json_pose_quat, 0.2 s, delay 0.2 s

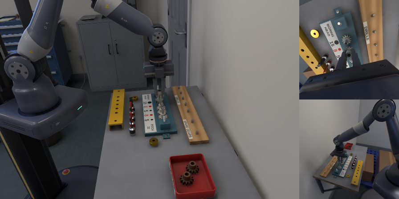R 481 236 82, 0 -1 -100, 87 49 0, 18. Base. Camera 815 -479 502, -41 76 -50, 90 44 -7
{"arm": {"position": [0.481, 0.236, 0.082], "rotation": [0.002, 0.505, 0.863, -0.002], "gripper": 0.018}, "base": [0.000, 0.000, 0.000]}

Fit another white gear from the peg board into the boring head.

{"arm": {"position": [0.480, 0.237, 0.071], "rotation": [0.000, 0.505, 0.863, -0.002], "gripper": 0.000}}
